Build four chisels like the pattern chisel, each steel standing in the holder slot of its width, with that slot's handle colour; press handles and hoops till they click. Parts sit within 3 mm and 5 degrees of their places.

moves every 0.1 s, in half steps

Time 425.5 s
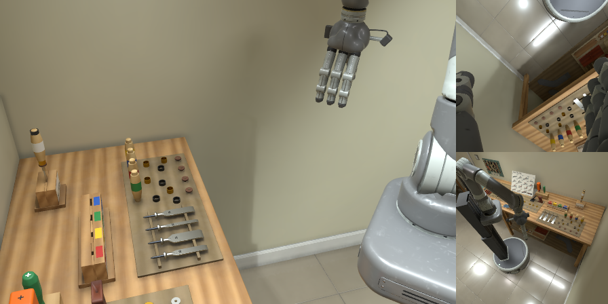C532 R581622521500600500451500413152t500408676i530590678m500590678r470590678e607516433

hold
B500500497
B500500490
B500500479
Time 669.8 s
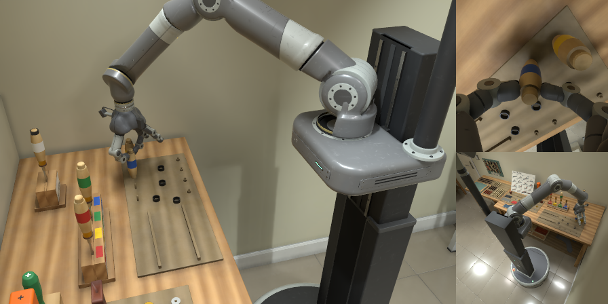C532 R425698548500600501548499588022t500474658i530619662m500520659r470619662e497565524

R500492500t500524486i500492506m500464476r500492506
R500484500i500492506m500464475r500492506
R500476500i500492505r500492505
R500468500t500524485i500492505r500492505
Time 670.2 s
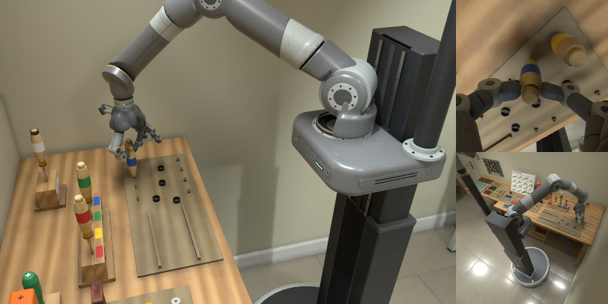C532 R425695548500600501548499588021t500475658i530610669m500520660r470610669e498564523

R500462500i500492505r500492505
R499458494i500492504r500492505
R497456481
R489448464
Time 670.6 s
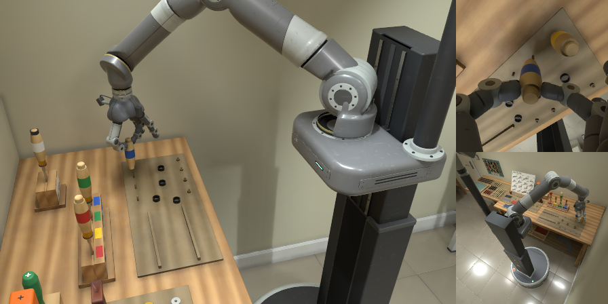C532 R424686546500600501548500588021t500475658i530600674m500520661r470600674e500558521

R484436445i500495502e512466471
R480426430
R478426424
R477430420
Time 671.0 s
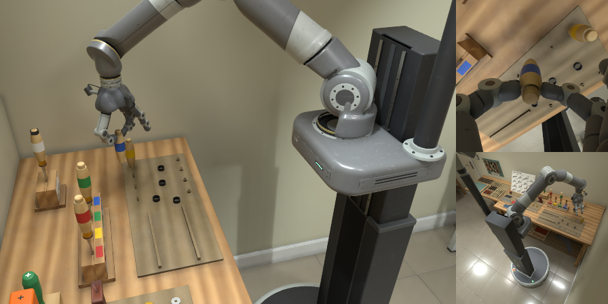C532 R420671532500600501548499588021t500475658i530595676m500520661r470599675e503550513

R475434418
R474440413
R473446409
R471456407
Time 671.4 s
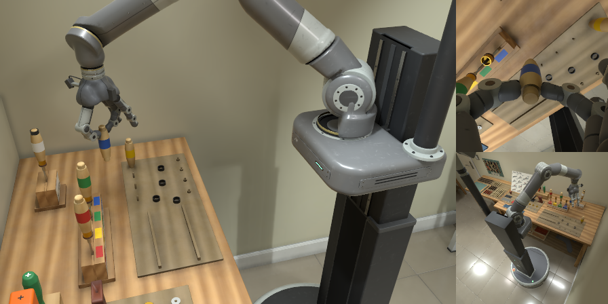C532 R414657513500600501548499588021t500475658i530595676m500520661r470599675e503546502

R471470405e489504464
R476488416
R481508435
R489514462
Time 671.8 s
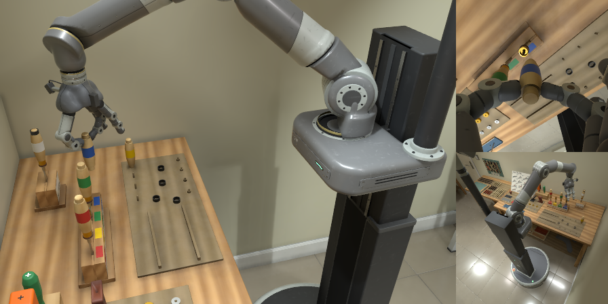C532 R409654495500600501548499588021t500475658i530595676m500520661r470599675e500548495

R494506485
hold
R502500500
hold
